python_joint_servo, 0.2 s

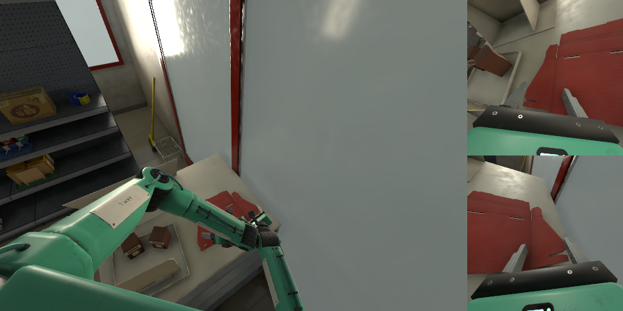R joints 3 -10 -19 71 1 -18 138, 609 33 36, 79 36 -50, 59 -67 45, 78. L joints 59 12 -122 79 45 -98 -57, 479 183 37, 22 72 -66, 59 -63 -50, 75. Torso joints 909. Base. Head 12 44. Camera 133 15 864, 70 15 -70, 21 -98 0
right.servo_j([0.057, -0.177, -0.324, 1.243, 0.016, -0.315, 2.407])
right.gripper.move(0.078)
left.servo_j([1.028, 0.201, -2.135, 1.377, 0.787, -1.709, -0.990])
left.gripper.move(0.075)
torso.move(0.909)
base.move(0.000, 0.000, 0.000)
head.move(0.210, 0.769)

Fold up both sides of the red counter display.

right.servo_j([0.057, -0.179, -0.328, 1.233, 0.014, -0.325, 2.404])
right.gripper.move(0.076)
left.servo_j([1.023, 0.200, -2.137, 1.365, 0.795, -1.700, -1.007])
left.gripper.move(0.076)
